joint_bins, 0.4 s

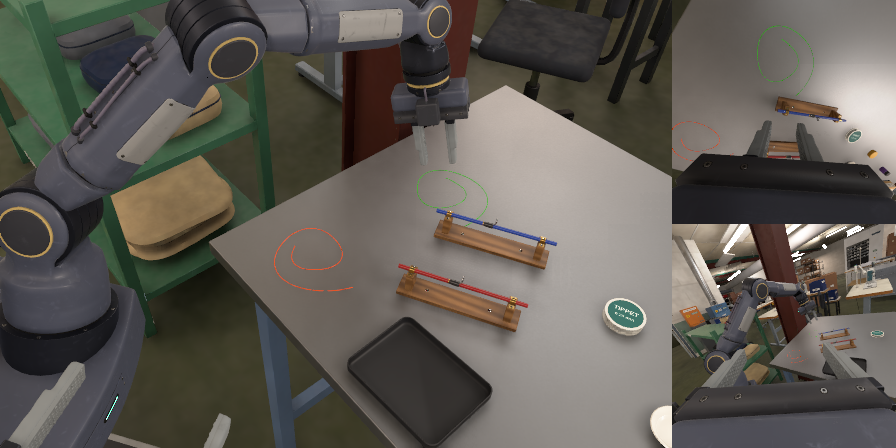R joints -8 10 -16 111 66 86 70, 379 -71 1158, -3 100 -9, 98 1 -20, 110. L joints 10 40 -50 58 33 72 39, 529 538 967, 25 -10 -96, 97 6 24, 35. Torso joints 475. Camera 582 -256 1595, -19 68 -71, 96 27 0

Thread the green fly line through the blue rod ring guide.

128 128 128 128 128 128 128 255 132 168 117 77 116 129 119 60 128
